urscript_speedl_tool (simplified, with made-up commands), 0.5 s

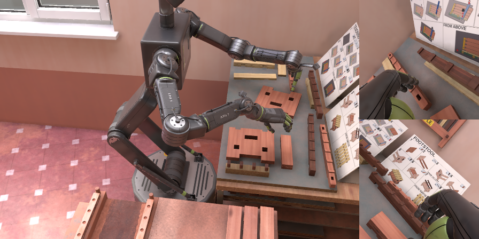R 362 1033 1130, 34 94 4, 93 -34 12, 37, tips 15 21 124, 21 73 126, 4 72 125, -12 73 121, -28 75 109. L 535 1102 1537, 1 100 0, -42 1 -91, 96, tips 15 12 123, 21 -106 124, 4 -106 125, -13 -107 122, -28 -101 104. Base. Camera 1972, -3 65 76, 100 4 0

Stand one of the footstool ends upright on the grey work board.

right: speedl(in_tool([-0.005, -0.009, -0.006, -0.01, 0.00, 0.00]), a=5)
right: rq_move(157)
right: set_thumb([0.000, 0.000, 0.000])
right: set_index([0.000, 0.000, 0.000])
right: set_middle([0.000, 0.000, 0.000])
right: set_ring([0.000, 0.000, 0.000])
right: set_little([0.000, 0.000, 0.000])
left: speedl(in_tool([-0.006, 0.009, -0.007, 0.01, 0.01, 0.00]), a=5)
left: rq_move(0)
left: set_thumb([0.000, 0.000, 0.000])
left: set_index([0.000, 0.000, 0.000])
left: set_middle([0.000, 0.000, 0.000])
left: set_ring([0.000, 0.000, 0.000])
left: set_little([0.000, 0.000, 0.000])
set_base([-0.121, -0.108, 0.001])
